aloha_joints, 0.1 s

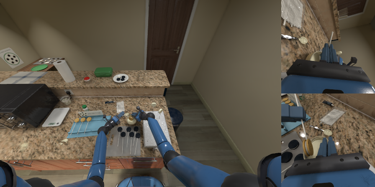R joints -16 18 70 43 -47 117, 633 60 996, 50 66 -56, 84 -54 10, 7. L joints 10 1 84 82 -43 158, 615 154 1049, 83 -54 -15, -12 -43 90, 3. Torso joints 845. Base. Camera 113 -2 1775, 72 -1 -69, -2 -100 0
[0.167, 0.014, 1.474, 1.433, -0.747, 2.750, 0.04, -0.282, 0.307, 1.215, 0.753, -0.813, 2.042, 0.07, 0.845, 0.000, 0.000, 0.000]

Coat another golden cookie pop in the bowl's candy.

[0.157, 0.014, 1.433, 1.461, -0.720, 2.713, 0.06, -0.282, 0.307, 1.218, 0.754, -0.816, 2.045, 0.00, 0.845, 0.000, 0.000, 0.000]
